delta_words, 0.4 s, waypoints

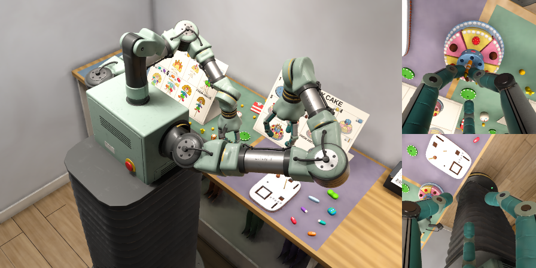R 295 846 911, 0 100 0, -66 0 -75, 53, tips 0 -35 147, 30 17 147, -30 18 146. L 170 1119 1152, 14 99 1, -98 14 -15, 41, tips 0 6 146, 11 -8 149, -56 -33 147. Base. Camera 2018, 3 68 73, 100 -4 0

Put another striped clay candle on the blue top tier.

R right 0 close 1t500500500i500500500m500500500 L left 2 down 5 tipright 2 close 15t500496498i494506497m500500500 B500500500
